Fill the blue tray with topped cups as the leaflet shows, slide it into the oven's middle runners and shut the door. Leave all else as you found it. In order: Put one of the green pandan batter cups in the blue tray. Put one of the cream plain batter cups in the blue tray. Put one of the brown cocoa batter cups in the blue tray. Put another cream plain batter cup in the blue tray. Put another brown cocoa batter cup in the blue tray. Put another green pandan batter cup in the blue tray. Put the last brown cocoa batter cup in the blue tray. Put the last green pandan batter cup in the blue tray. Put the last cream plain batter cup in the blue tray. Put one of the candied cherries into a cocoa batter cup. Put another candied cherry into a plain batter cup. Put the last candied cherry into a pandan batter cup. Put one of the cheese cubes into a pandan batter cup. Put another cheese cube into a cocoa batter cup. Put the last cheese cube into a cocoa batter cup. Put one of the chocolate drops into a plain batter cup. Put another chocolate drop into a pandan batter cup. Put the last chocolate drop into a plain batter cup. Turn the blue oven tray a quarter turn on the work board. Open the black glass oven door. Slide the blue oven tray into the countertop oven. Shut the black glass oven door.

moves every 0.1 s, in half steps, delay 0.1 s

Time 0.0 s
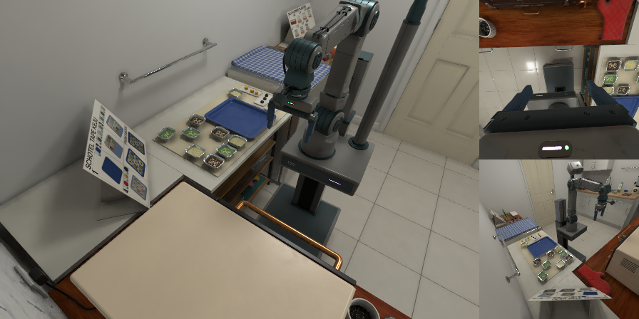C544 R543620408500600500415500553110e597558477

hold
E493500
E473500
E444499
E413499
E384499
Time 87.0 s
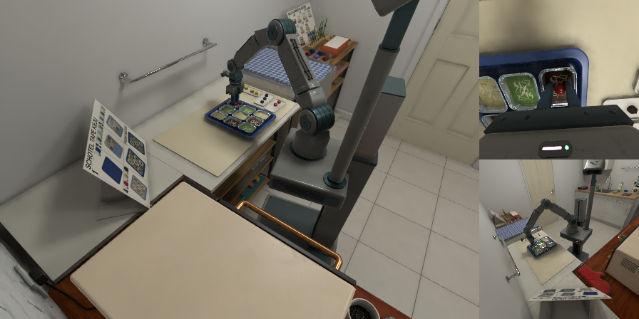C544 R502707586500600500558499582025e548591538

hold
R500476500
R504454501500500500503
R530440502e537466485
R561442506
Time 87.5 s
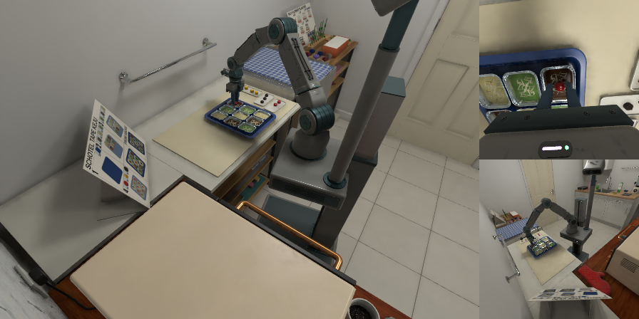C544 R503701586500600500558499582028e552586536

R591464513
R610490511498500501500
R618504512
R619504514
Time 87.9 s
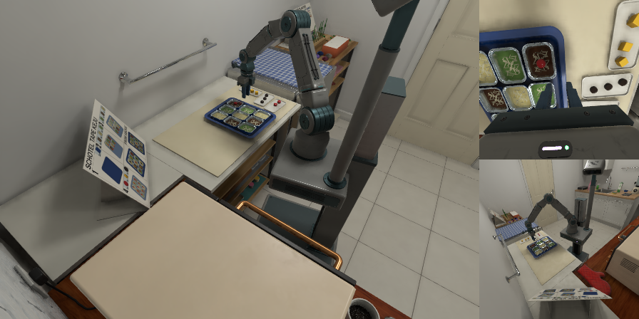C544 R524695589500600500558500582028e565580534

R617506512
R614506511
R603504511
R587502508
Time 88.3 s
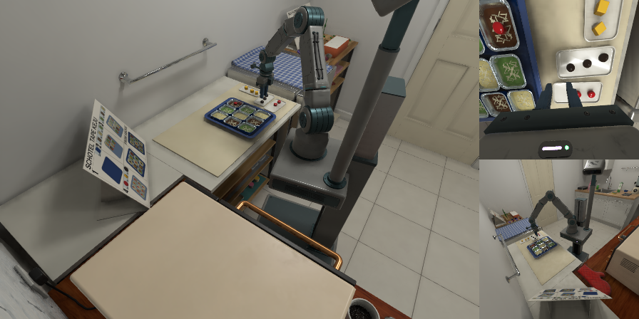C544 R549696592500600500558500582028e577577534

R563502506
R544502504
R522502503
hold
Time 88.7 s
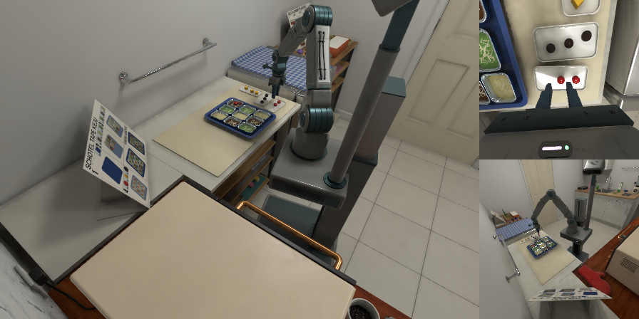C544 R561697593500600500558500582028e581577533

hold
hold
R499526498
R499552498498500501500
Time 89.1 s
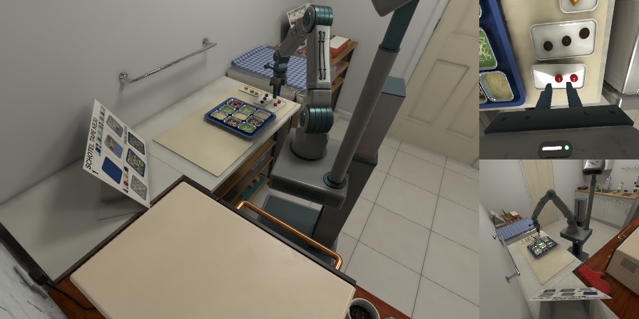C544 R561697593500600500558500582028e581578535

R497560499
R499550498
R499534498
R500520500
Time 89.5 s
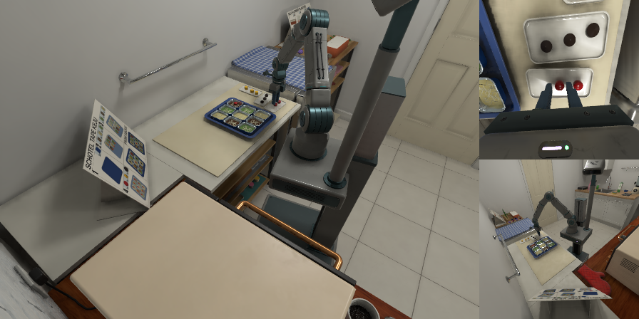C544 R561709592500600499558501582028e580583541

hold
hold
R500498500502500499490
hold
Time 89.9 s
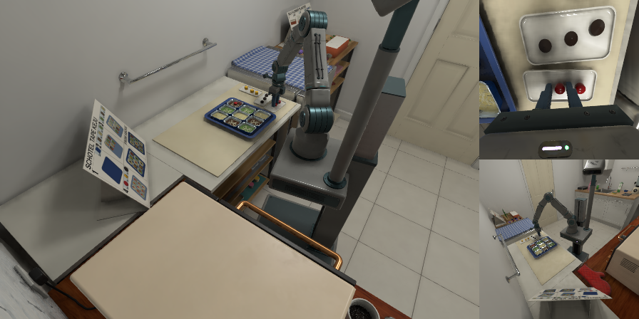C544 R561710593500600499558501582028e579583541

R500500500500500500500
hold
hold
R500500500500500500497
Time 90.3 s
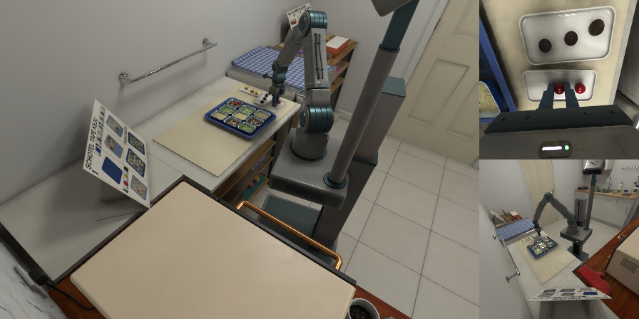C544 R561710593500600499558500582020e579583541

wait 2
R500474500
R497446499
R483422489
R462418475
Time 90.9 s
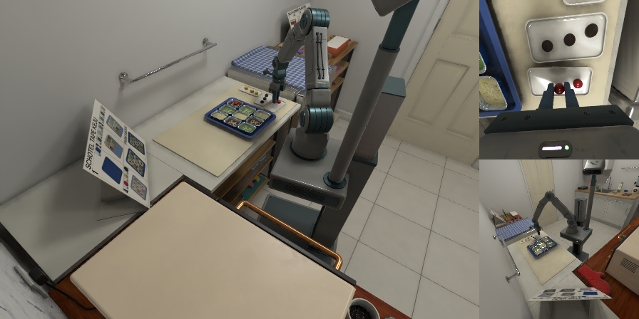C544 R559698591500600500558500582020e580578535

R431448454
R406484435e467480465
R395504429500500500500
R396504426
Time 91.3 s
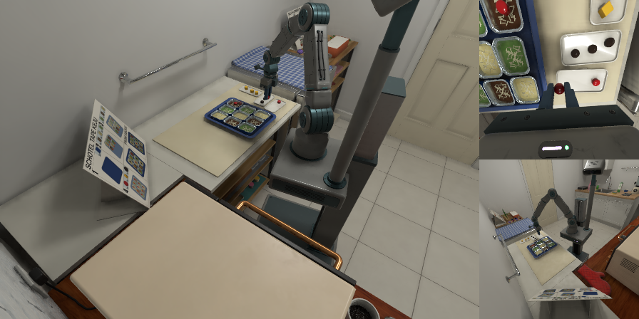C544 R542694579500600500558500582020e573573526

R394504427
R395504430
R406506435
R421504443501500502500
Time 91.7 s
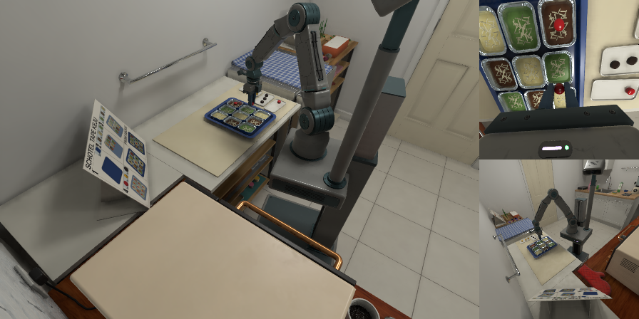C544 R520695564500600500558500582020e562572521

R441502457
R459502472
R479502488
hold
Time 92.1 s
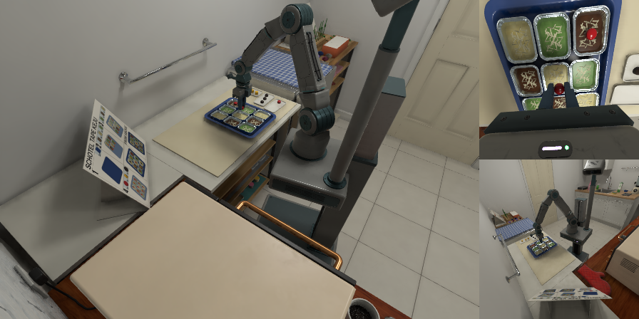C544 R511696557500600500558500582020e557573519

hold
hold
hold
R497522497
R495542493
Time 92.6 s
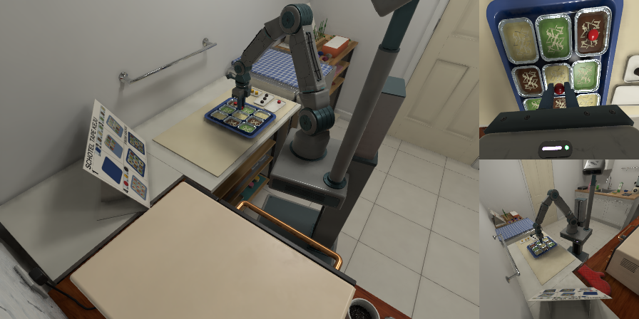C544 R511696558499600500558500582020e556573520

R496550495
R499540498
R502528499
R500516500
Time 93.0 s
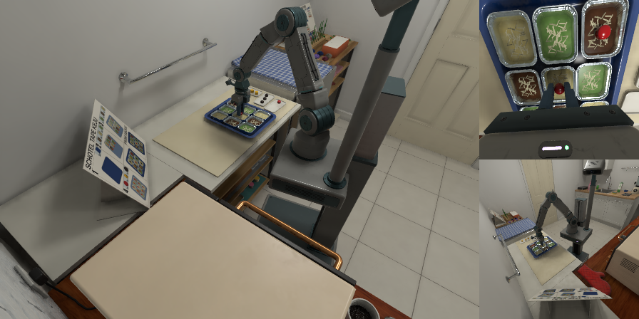C544 R510706557500600500558500582020e552577524

hold
R500502500500500500505
hold
hold
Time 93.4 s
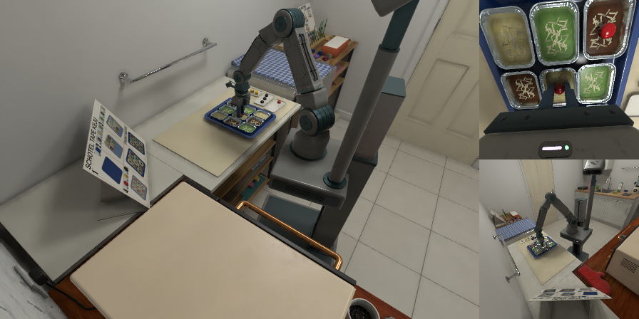C544 R510707557500600500558500582025e552578525

hold
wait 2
R500478500
R503454503500500500509
R524440519
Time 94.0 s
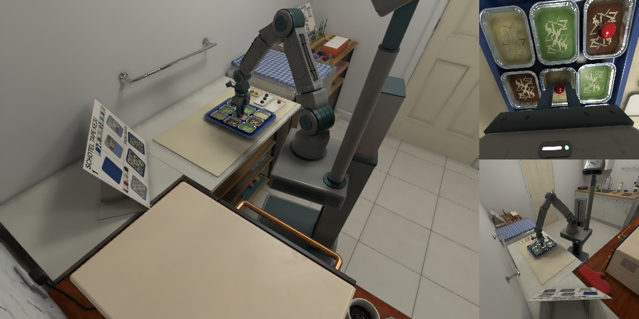C544 R510704557500600500558500582028e554576522

R549442538
R572464555
R588490565
R594504571
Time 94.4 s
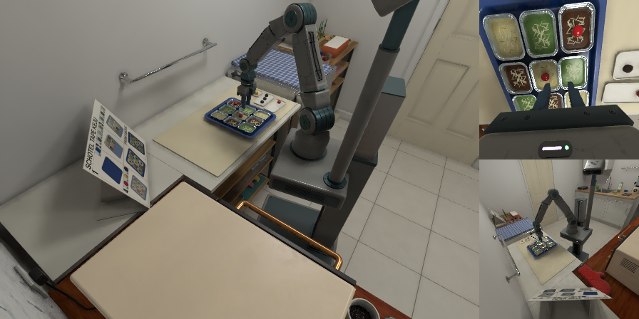C544 R522694566499600500558500582034e564572522

R597506572
R597504572e549512536
R595504573
R594506571499500498500
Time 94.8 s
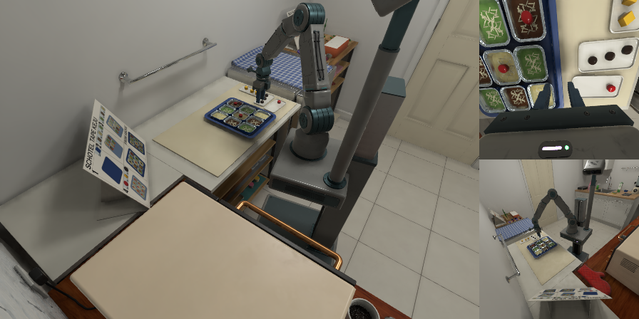C544 R542695581499600500558500582034e574574529

R592504570
R583504562
R572502554
R552502539
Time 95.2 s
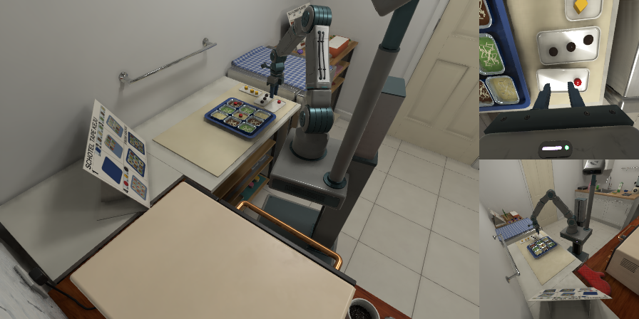C544 R561696596500600500558500582034e582578536

R534502526
R517502513
R506500504
hold
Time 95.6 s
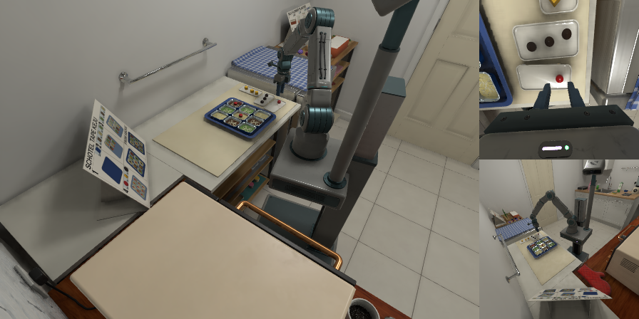C544 R567697601500600500558500582034e585580538

hold
hold
R500526500
R500552500
R500562500
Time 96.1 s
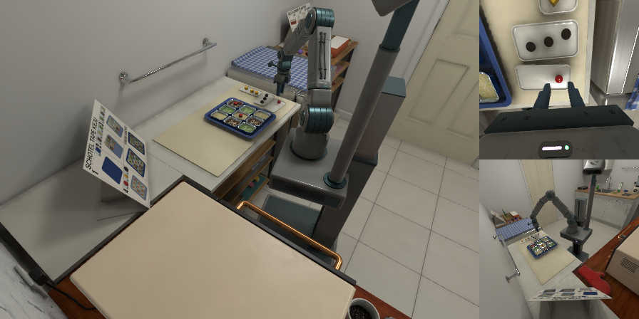C544 R567700601500600500558500582034e584582540

R499552498
R501534497
R502518499
R501506502
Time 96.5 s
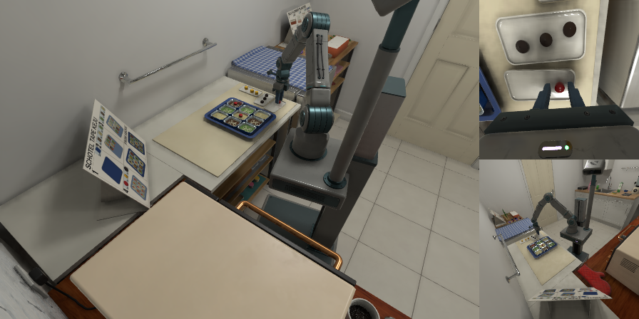C544 R567710601500600500558500582034e583586544

hold
hold
R500500500500500500484
hold
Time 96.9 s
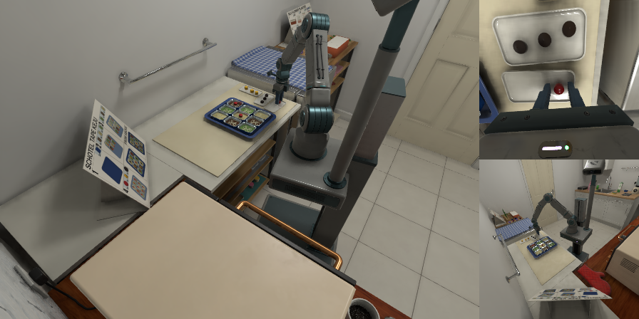C544 R567710601500600500558500582020e583586545

hold
hold
R499500498500500500497
hold
hold
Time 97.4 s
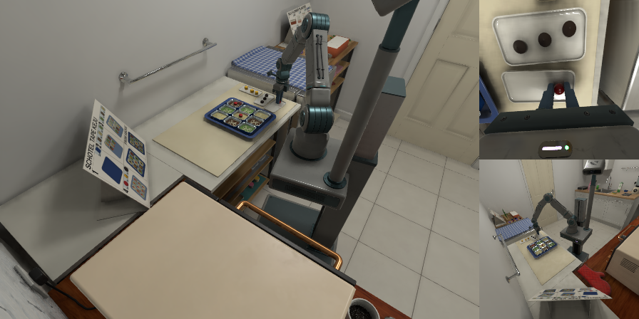C544 R567710601500600500558500582020e583586545

hold
R500476500
R499448498
R491422486
R478418467
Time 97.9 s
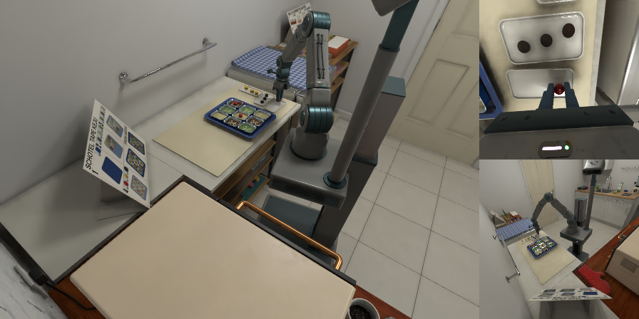C544 R567703600500600500558500582020e584581539

R455444437
R435480410
R427500398
R429504398e475472452
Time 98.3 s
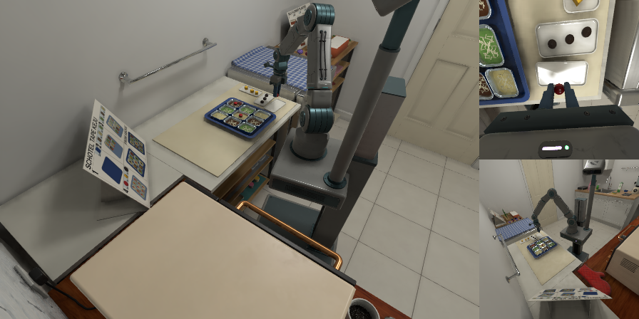C544 R557694585500600500558500582020e578572526

R430504397
R429502398
R426502397
R429504398
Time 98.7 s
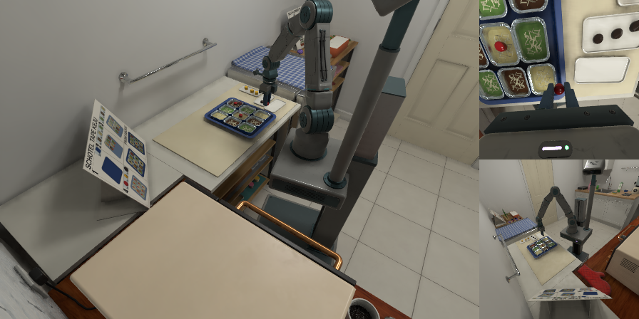C544 R541694563500600500558499582020e572567516

R429504398
R429504400
R436504408501500502500
R445502422
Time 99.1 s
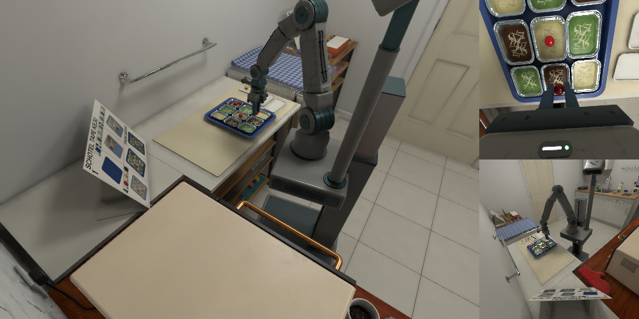C544 R526695541501600500558499582020e565565507

R459502442
R472502461
R486500479
hold
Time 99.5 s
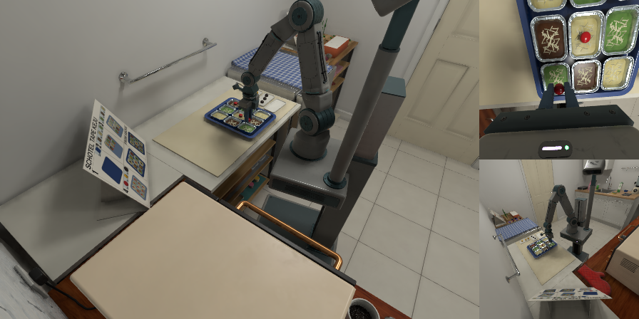C544 R518696530500600501558499581020e562565504

hold
hold
R498522501
R499544503
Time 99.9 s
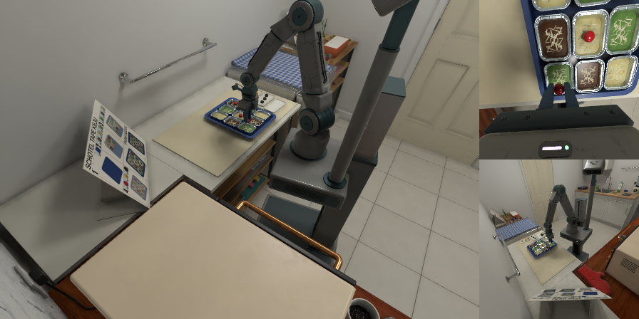C544 R518696529500600501558500581020e560565505

R499550503
R501540502
R500526500
R500516500
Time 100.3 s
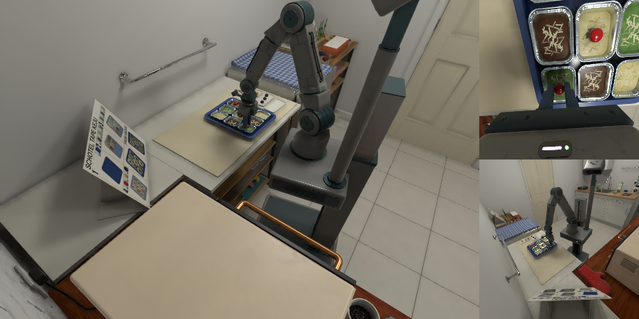C544 R518705530500600500558500582020e554570511

hold
R500502500500500500505
hold
hold
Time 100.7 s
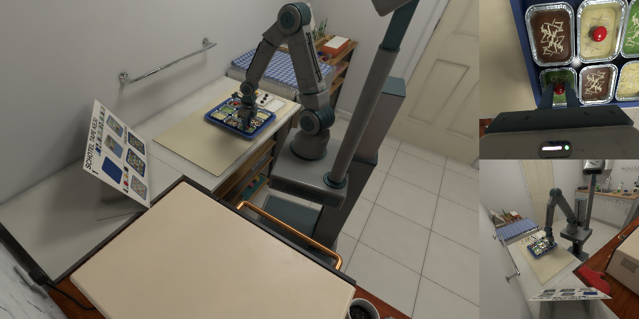C544 R518707530500600500558500581025e553570511

hold
R500476500
R499452504500500500506
R504438530500502500500
